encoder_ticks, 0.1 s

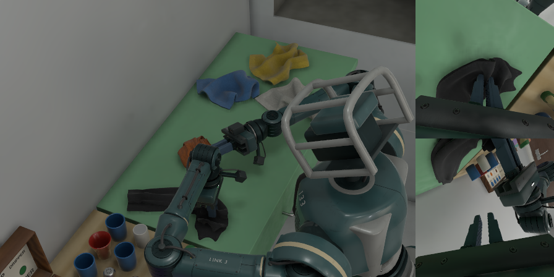R joints 56 68 -67 128 161 -1 111, 450 -91 922, 53 85 0, -81 50 31, 13. L joints 89 18 -84 103 91 -96 -82, 398 10 813, -1 0 -100, -23 97 0, 7. Torso joints 219. Base. Camera -222 990 2174, 39 -62 -68, -88 -46 -8
2681,2827,1284,3510,3880,2041,3316,13,3062,2251,1090,3214,3081,958,1116,7,219,0,0,2048

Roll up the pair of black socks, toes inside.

2681,2827,1284,3510,3880,2040,3316,13,3070,2250,1089,3211,3089,957,1012,6,219,0,0,2048
